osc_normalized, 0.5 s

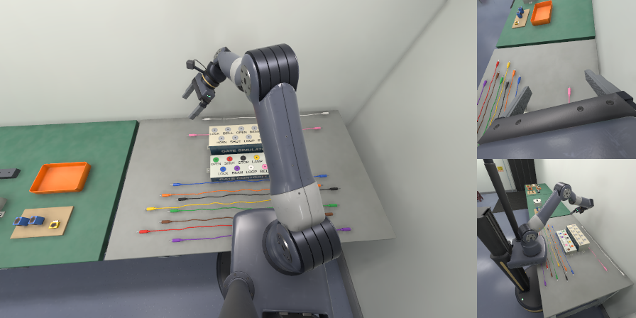R 550 372 211, -27 69 -67, 93 37 0, 110. Base. Camera 8 156 740, 49 1 -87, 3 -100 0

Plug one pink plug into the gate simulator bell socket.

[0.155, 0.055, -0.435, 0.008, -0.004, 0.000, -0.40, 0.000, 0.000, 0.000]
